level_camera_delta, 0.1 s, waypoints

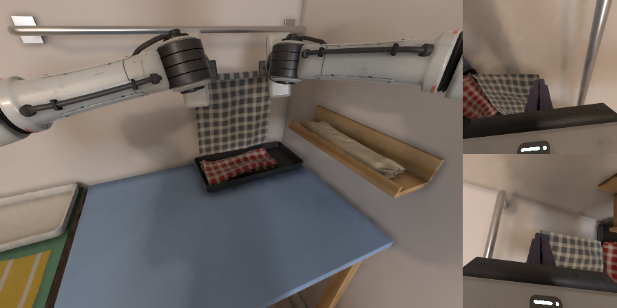R 117 112 637, 7 22 97, 9 97 -23, 3. L -84 109 551, -8 24 97, -9 -97 23, 2. Base. Head 0 32. Camera 428, 0 53 85, 100 0 0

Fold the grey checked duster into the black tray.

R495507513500500500499 L495507512501500500498 B500500500 E502503
